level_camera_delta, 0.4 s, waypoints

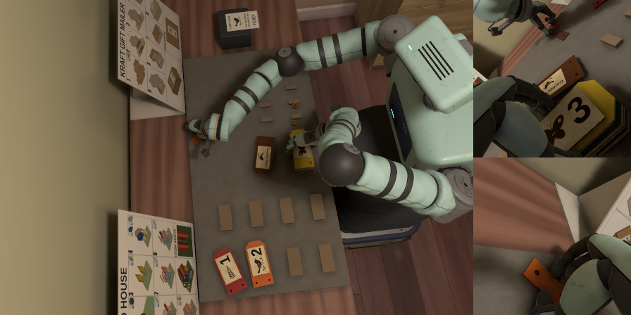R -184 1238 548, -1 100 1, -79 -1 61, 12, tips 14 21 91, 14 55 92, 5 36 62. L 147 1181 478, -1 100 1, 99 1 11, 56, tips 13 -5 104, 18 -73 105, 4 -73 105. Base. Camera 1248, -4 93 35, 100 5 0

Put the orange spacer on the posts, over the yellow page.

R500501500500500500488t500503498i500496498m500500497 L500510500500500500485t501491500i500506500m500503500 B500500500
